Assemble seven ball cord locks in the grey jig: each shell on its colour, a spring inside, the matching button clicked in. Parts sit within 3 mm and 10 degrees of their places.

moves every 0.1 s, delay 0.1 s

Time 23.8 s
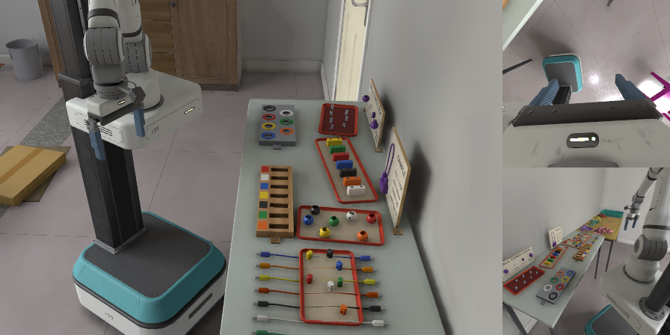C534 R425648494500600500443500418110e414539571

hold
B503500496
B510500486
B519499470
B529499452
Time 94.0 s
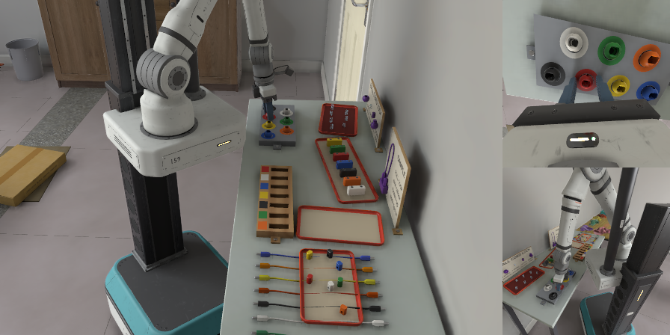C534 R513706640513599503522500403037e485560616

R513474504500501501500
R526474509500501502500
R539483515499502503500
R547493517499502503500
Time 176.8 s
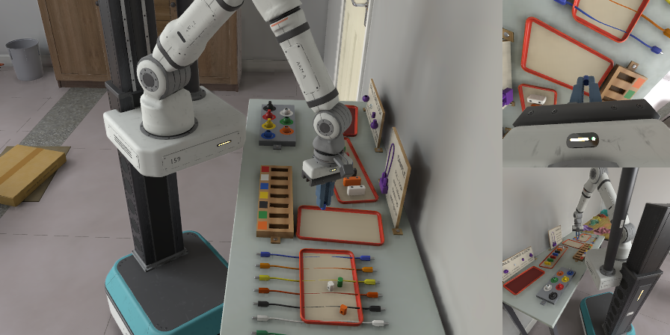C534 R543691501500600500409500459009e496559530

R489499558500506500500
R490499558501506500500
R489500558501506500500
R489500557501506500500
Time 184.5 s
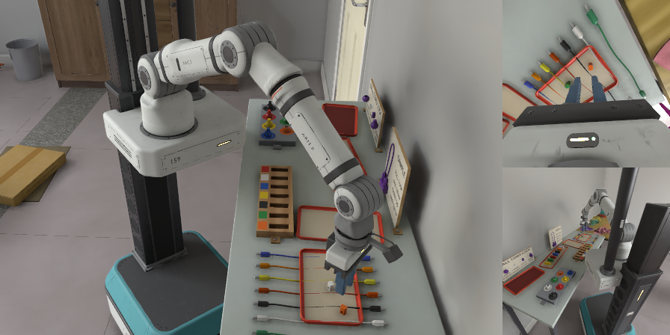C534 R548698430500600500439500421020e497597492

R500513500499498499500
hold
hold
hold
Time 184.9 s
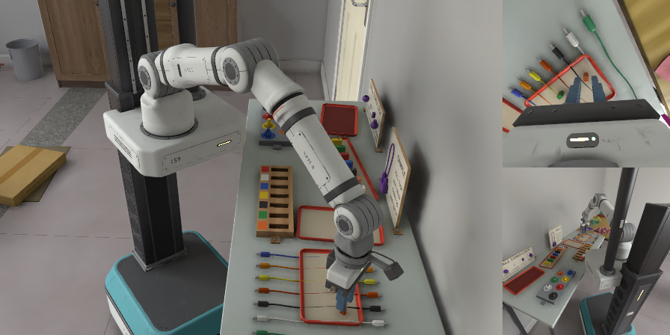C534 R548703429500600500441500419020e498599492

R501504500
R501508500500501500500
R501510501
R501508500
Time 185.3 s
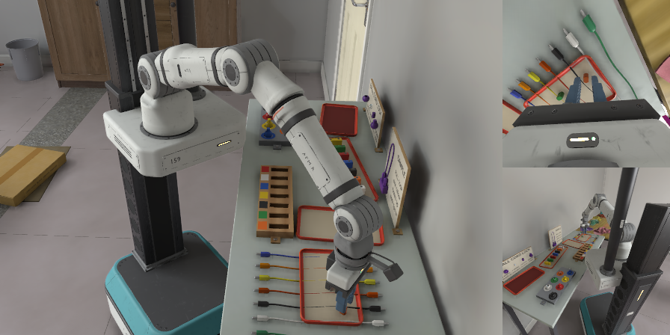C534 R548705429500600500440500420020e498600491

R500505500
hold
hold
R500500501500500500480
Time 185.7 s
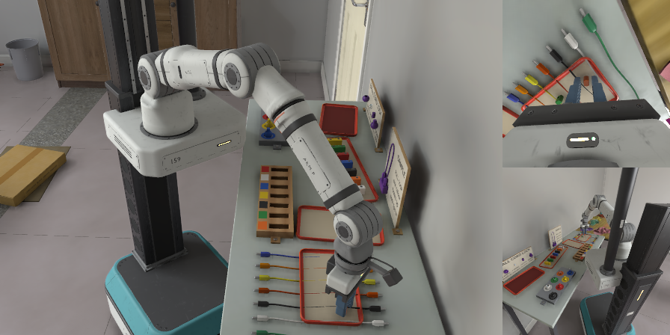C534 R548707429500600500440500420020e498601491

hold
R500499500
hold
hold
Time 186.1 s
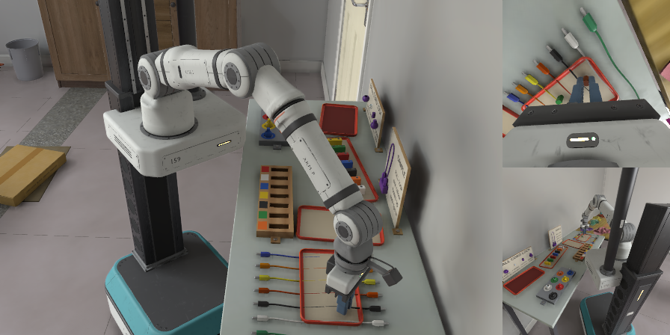C534 R548707429500600500440500420009e498601491

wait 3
R500490500
R500479502500501500500
R499467512500504500500
R498464526500507500500
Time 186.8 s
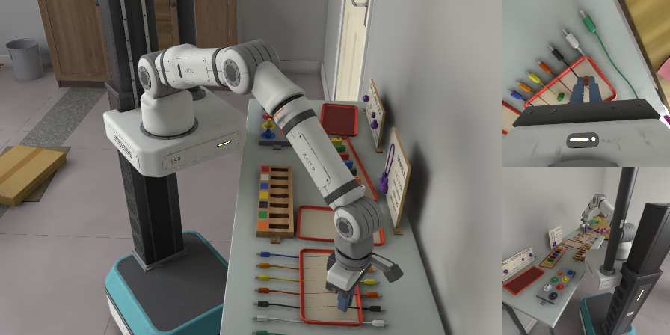C534 R548703429500600500440500420009e498598492

R496471541500508501500
R495484551500508501500
R494495557501508500500
R494498558501508500500
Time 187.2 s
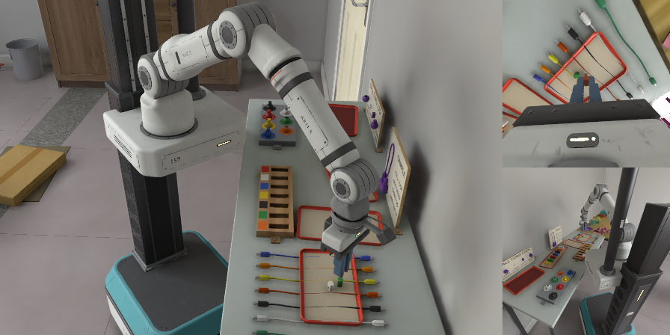C534 R546692445500600499432500427009e496581501

R494499558501508500500
R494499557500508500500
R494500557500509500500
R494500558500509500500
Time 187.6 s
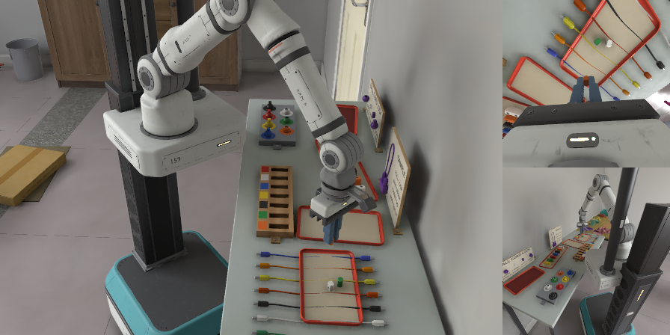C534 R543691471500600499423500437009e495566516

R495500558501508500500
R494499558501508500500
R494499557501508500500
R494499558500508500500
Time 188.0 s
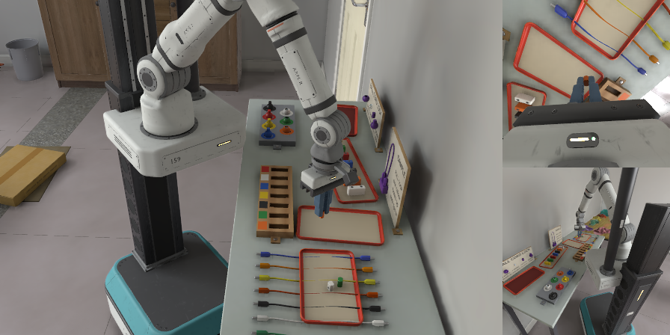C534 R540691496500600500415500447009e494559529

R495500558500508500500
R494500558501508500500
R494500557501508500500
R494499557501509500500
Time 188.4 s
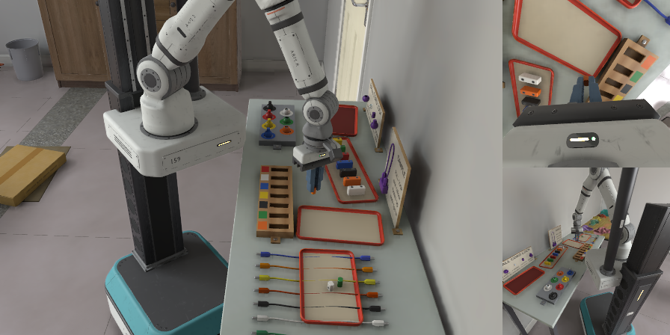C534 R538692520500600500410500457009e494554541

R494499558500509501500
R495499558500508500500
R495500558501508500500
R494500558501508500500
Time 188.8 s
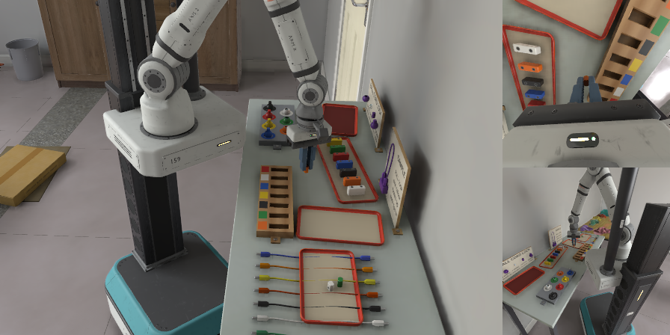C534 R535691543500600499405500468009e494551554

R494500558501508500500
R494500558500509500500
R495500558500509500500
R495500558501508500500
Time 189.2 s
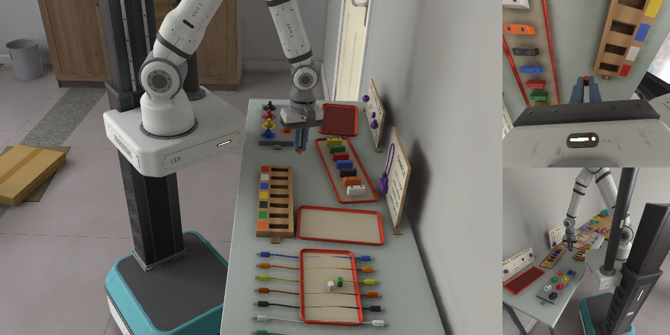C534 R532691567500600499402500480009e493549568

R494500558501508500500
R494500558501508500500
R495500559501508500500
R495500558501509500500
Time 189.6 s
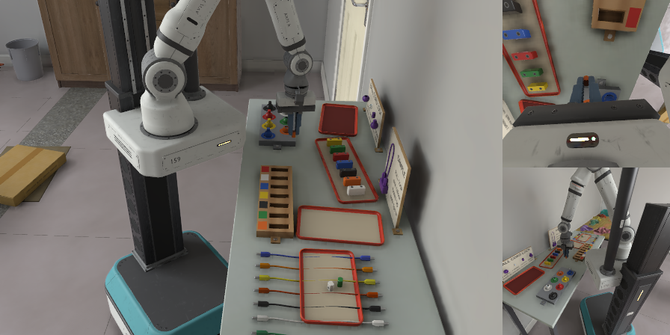C534 R529691591500600499400500491009e491550582

R495503556500509500500
R495507552500508500500
R497513535501506500500
R499516516501504500500
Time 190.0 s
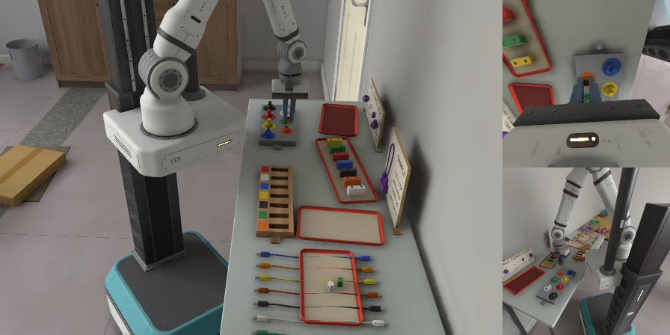C534 R527693611500600499400500502009e490552592

R501512503
R501505501
hold
hold
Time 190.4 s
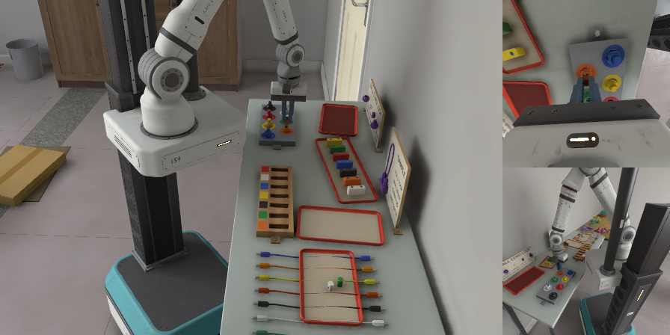C534 R527697615500600500400500506009e493555596

R500505500
R500510501
R500512501
R500512500
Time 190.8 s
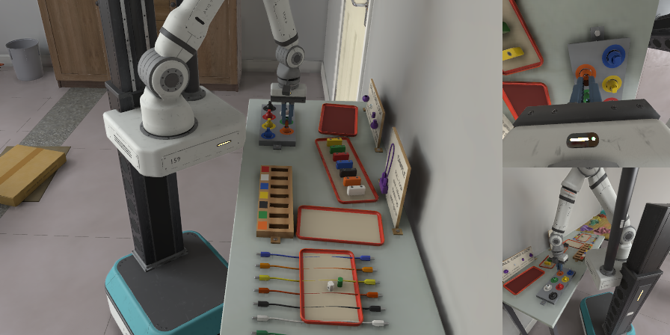C534 R527700616500600500400500506009e495557597

R500512500
R500512500
hold
hold
